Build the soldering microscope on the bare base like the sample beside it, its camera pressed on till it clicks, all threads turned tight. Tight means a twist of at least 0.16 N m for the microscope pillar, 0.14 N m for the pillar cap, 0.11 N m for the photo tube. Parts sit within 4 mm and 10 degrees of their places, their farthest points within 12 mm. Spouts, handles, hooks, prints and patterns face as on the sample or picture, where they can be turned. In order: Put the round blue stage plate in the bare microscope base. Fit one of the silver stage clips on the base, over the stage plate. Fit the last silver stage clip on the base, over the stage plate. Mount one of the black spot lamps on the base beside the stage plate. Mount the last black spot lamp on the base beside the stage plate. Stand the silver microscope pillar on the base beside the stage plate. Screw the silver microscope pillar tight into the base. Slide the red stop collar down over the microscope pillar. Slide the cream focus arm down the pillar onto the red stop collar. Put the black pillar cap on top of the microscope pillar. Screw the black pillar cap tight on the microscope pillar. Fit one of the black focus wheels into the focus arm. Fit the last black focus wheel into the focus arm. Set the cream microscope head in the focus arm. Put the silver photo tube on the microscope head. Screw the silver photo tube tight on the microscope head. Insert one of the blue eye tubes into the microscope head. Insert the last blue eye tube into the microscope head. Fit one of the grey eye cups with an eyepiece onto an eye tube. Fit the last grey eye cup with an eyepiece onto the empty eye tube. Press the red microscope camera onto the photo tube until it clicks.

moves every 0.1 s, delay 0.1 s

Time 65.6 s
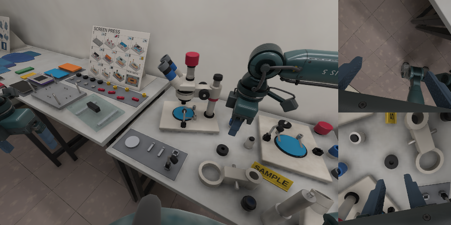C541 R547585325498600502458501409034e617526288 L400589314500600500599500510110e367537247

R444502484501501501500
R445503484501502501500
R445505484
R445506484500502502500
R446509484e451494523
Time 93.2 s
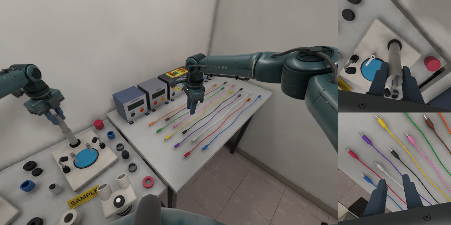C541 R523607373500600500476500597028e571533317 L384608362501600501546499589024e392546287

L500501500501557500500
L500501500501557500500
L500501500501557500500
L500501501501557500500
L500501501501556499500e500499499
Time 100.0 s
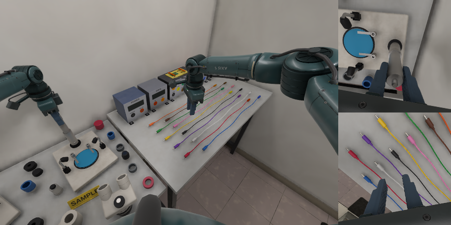C541 R523607373500600500476500597028e571533317 L384609362501600501453500588025e393547288

L499499500501556500500e498498501
L499499501501556500500
L499499501501556500500
L499499501501556499500
L499499501501556499500
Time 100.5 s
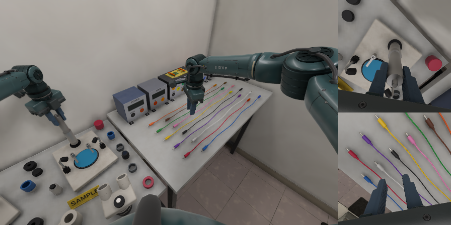C541 R523607373500600500476500597028e571533317 L384609362501600501549499587025e392546287

L499499502501556499500e501498502
L499499502501557499500
L499499502501557499500
L500499502501556499500
L500499502501556499500
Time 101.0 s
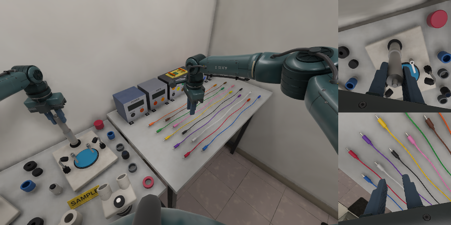C541 R523607373500600500476500597028e571533317 L384609362501600501599499515025e392546287

L500499502501556499500e500498501
L500499502500556499500
L501499502500556499500
L501499502500557499500
L501499502500557499500
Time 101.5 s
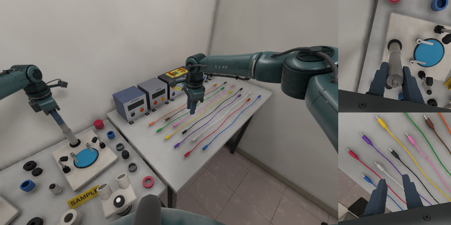C541 R523606373500600500476500597028e571533317 L384608362500600501558501419025e392546287

L501499502500556499500e502498500
L501499502500556499500
L502499501500556499500
L502499501500556499500
L502499501500556499500
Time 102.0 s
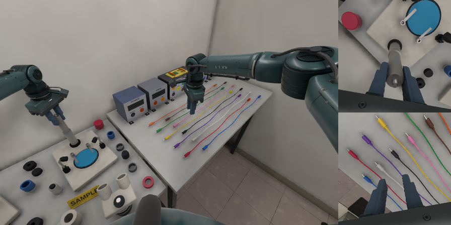C541 R523607373500600500476500597028e571533317 L384608362500600501473501404025e392546287

L501499501500557499500e502497501
L501498500500553499500
L501498500500534499500
hold
hold
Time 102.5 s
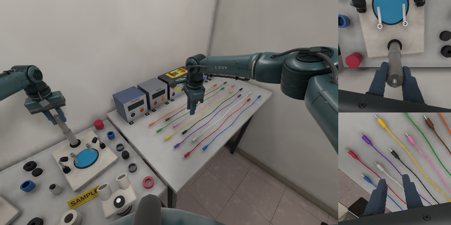C541 R523607373500600500476500597028e571533317 L384609362501600501412501453025e392546287

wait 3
L501497500
hold
L501496500500501499500
hold
hold
L501497500500492499510
L501498500500482499508
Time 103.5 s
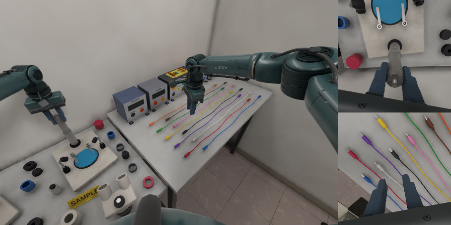C541 R523607373500600500476500597028e571533317 L384609362501600501412501453025e392546287

L501499499499466499500
L500502498499453500500
L500502499499446500500
L500501499499444500500e501498501
L500500500499444500500
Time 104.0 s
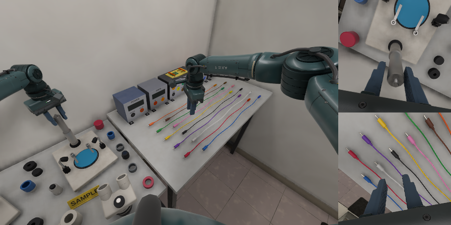C541 R523607373500600500476500597028e571533317 L384608362501600501457502410033e392547287

L500500500500444500500
L500501499500444500500
L499500500500444500500e499498499
L500500500499444500500
L500500500499444500500
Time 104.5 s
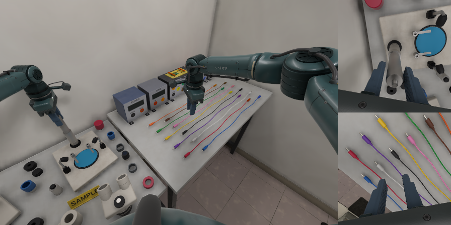C541 R523607373500600500476500597028e571533317 L384609362501600501553500415033e392546287

L500500500500444500500
L500500500500444500500
L500500500500444500500e499497499
L500500500499444500500
L500499500499444500500
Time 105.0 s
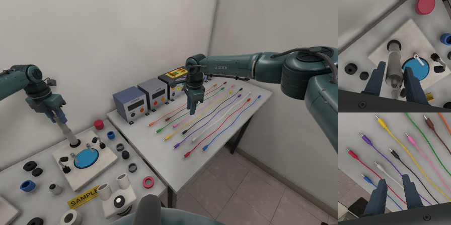C541 R523607373500600500476500597028e571533317 L384608362501600501600499498033e392546287

L501500500500444500500
L500500500500444500500
L499500500500444500500e500498501
L500500500500444500500
L500500500500444500500
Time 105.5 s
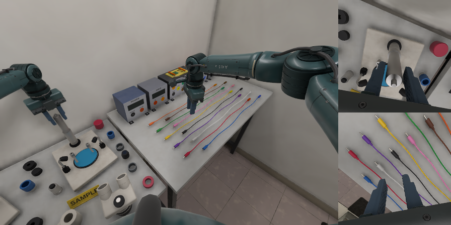C541 R523606373500600500476500597028e571533317 L384608362501600501555499583033e393546288

L500500500500444500500
L500500500499444500500e501498500
L500500500499444500500
L500499500500443500500
L500500500500444500500
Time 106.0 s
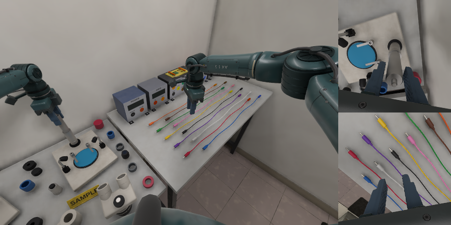C541 R523606373500600500475500597028e571532317 L384607362501600501459500591033e393545288

L499501499500448500500
L500500500500466500500e500497501
L500500500500486500500
hold
L500501500
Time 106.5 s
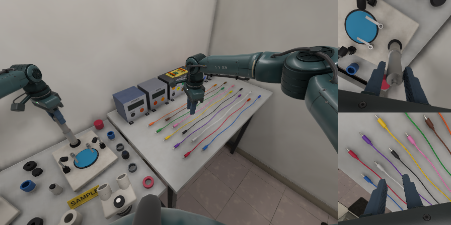C541 R523607373500600500476500597028e571533317 L384608362501600501410501543033e392545288

L500500500500502500467
L500499500500508500500
L500500500500517500500
L500500500500533500500
L500500500500548500500
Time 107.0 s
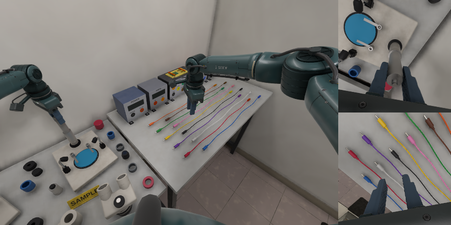C541 R523607373500600500476500597028e571533317 L384608362501600501418500558024e392546288

L500500500500555500500
L500500500500556500500
L500500500501556500500e499498501
L500500501501556500500
L500500501501556500500
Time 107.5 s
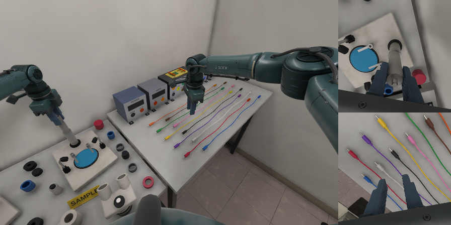C541 R523608373500600500476500597028e571533317 L384609362501600501502499600024e393546288

L500499501501556500500
L500499501501556499500
L500499501501556499500e499498500
L500499501501556499500
L500499501501556499500
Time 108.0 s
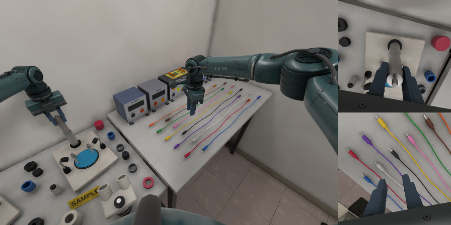C541 R523607373500600500475500597028e571533317 L384608362501600501585499553024e392546288

L500499501501556499500
L501499502501556499500
L501499502500556499500e502498500
L501499502500557499500
L501499501500557499500
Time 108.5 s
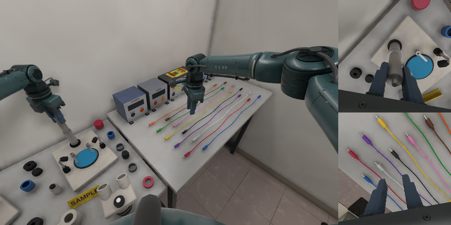C541 R523606373500600500476500597028e571533317 L384608362500600501594500466024e392546288

L501499501500556499500
L501499501500556499500e501498500
L501499501500556499500
L502499501500556499500
L502499501500556499500
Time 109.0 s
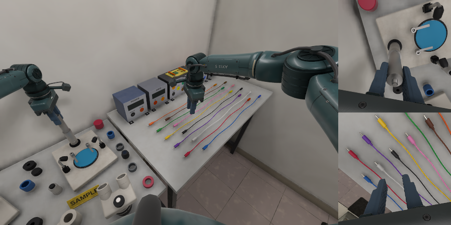C541 R523606373500600500476500597028e571532317 L384608362500600501522501402024e392545287

L502499501500557499500
L501499501500557499500e502498502
L501499500500556499500
L501499500500552499500
L501499500500534499500
